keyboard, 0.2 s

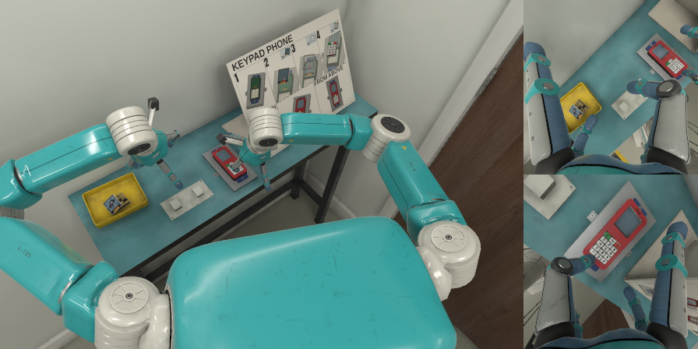R -5 795 601, -18 95 27, 78 -2 62, 61, tips 0 -37 123, 90 0 114, 0 38 123, -90 0 114. L -220 679 533, -4 88 47, 79 -26 56, 60, tips 0 37 118, 96 0 109, 0 -36 117, -95 0 110. Base. Camera 855, 3 82 58, 100 -4 0

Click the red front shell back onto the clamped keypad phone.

R> d28 r2 s3 i3 j2 x1
